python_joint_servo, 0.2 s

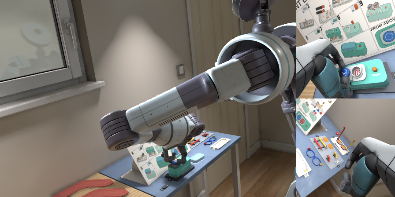R joints 8 44 26 120 66 -87 -19, 505 -472 225, 0 0 -100, 88 48 0, 2, tips 24 42 133, 27 75 135, 9 54 93. L joints 83 46 -110 132 19 -93 117, 481 133 67, 2 2 -100, -94 -35 -3, 12, tips 24 -36 133, 26 -81 135, 9 -55 85. Torso joints 532. Base. Camera -361 1078 740, 69 -68 -24, -72 -68 -14
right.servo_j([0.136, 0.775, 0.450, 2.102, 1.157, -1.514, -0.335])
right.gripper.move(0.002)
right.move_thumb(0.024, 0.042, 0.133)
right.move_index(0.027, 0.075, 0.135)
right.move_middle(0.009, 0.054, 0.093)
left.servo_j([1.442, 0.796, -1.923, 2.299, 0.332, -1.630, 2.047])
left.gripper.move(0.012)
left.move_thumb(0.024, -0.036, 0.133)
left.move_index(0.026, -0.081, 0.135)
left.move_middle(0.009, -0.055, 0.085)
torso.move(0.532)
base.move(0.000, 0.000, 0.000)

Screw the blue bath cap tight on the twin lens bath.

right.servo_j([0.137, 0.776, 0.452, 2.103, 1.158, -1.515, -0.334])
right.gripper.move(0.003)
right.move_index(0.026, 0.075, 0.136)
left.servo_j([1.485, 0.852, -1.975, 2.318, 0.269, -1.461, 1.885])
left.gripper.move(0.000)
left.move_thumb(0.025, -0.047, 0.129)
left.move_index(0.028, -0.068, 0.129)
left.move_middle(0.009, -0.055, 0.083)
